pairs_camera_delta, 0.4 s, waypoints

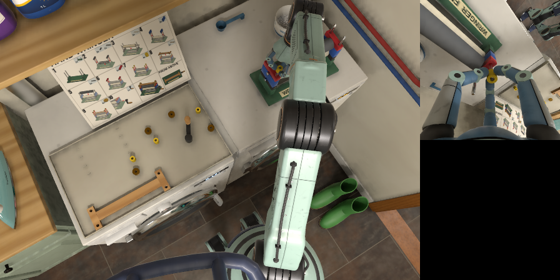R 232 -237 1045, -5 32 95, -73 63 -25, 13, tips 0 -11 144, 14 8 146, -13 8 145. Base. Camera 1125, 0 -29 -96

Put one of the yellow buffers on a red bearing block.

position x=+0 y=+3 z=+1 grip=-13 thumb thumb_x=-1 thumb_y=+2 thumb_z=-1 index index_x=-13 index_y=-7 index_z=-6 middle middle_x=+16 middle_y=-8 middle_z=-10
